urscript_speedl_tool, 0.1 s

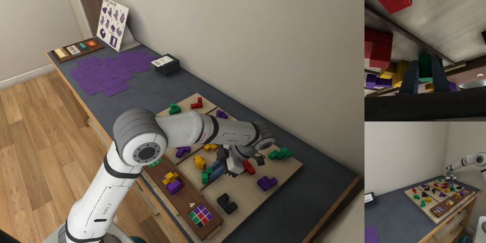R 62 678 450, -61 79 -2, 2 0 -100, 18. Camera 725, -4 69 73, 100 6 0

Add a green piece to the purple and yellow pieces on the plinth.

speedl(in_tool([-0.107, 0.005, -0.130, 0.00, 0.00, 0.00]), a=5)
rq_move(230)
